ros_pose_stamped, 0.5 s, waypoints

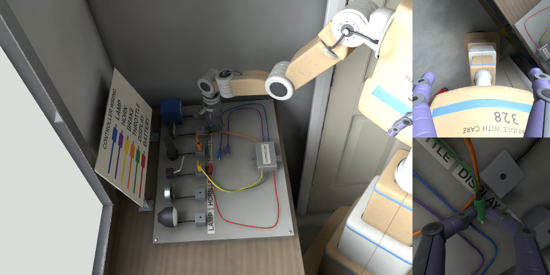R 144 -697 890, 5 -1 -100, -12 -99 0, 9, tips 0 -13 146, 0 12 146. L 284 -3 1446, 0 0 -100, 0 -100 0, 126, tips 0 75 146, 0 -74 147. Base. Camera 851 -1 2090, -42 -45 -79, -63 77 -10
right_pose: {position: {x: 0.1437, y: -0.6971, z: 0.8897}, orientation: {x: 0.998, y: -0.062, z: 0.025, w: 0.003}}
right_gripper: {position: 0.0087}
right_thumb: {thumb_x: 0.0000, thumb_y: -0.0132, thumb_z: 0.1456}
right_index: {index_x: 0.0000, index_y: 0.0121, index_z: 0.1461}
left_pose: {position: {x: 0.2840, y: -0.0028, z: 1.4461}, orientation: {x: -1.000, y: 0.000, z: 0.001, w: 0.001}}
left_gripper: {position: 0.1261}
left_thumb: {thumb_x: 0.0000, thumb_y: 0.0746, thumb_z: 0.1460}
left_index: {index_x: 0.0000, index_y: -0.0740, index_z: 0.1466}
base: {forward: 0.0000, left: 0.0000, turn_left: 0.000}

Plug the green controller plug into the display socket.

right_pose: {position: {x: 0.1392, y: -0.7007, z: 0.8896}, orientation: {x: 0.998, y: -0.062, z: 0.024, w: 0.004}}
right_gripper: {position: 0.0000}
right_thumb: {thumb_x: 0.0000, thumb_y: -0.0008, thumb_z: 0.1405}
right_index: {index_x: 0.0000, index_y: -0.0054, index_z: 0.1382}
left_pose: {position: {x: 0.2841, y: -0.0026, z: 1.4461}, orientation: {x: -1.000, y: 0.000, z: 0.000, w: 0.001}}
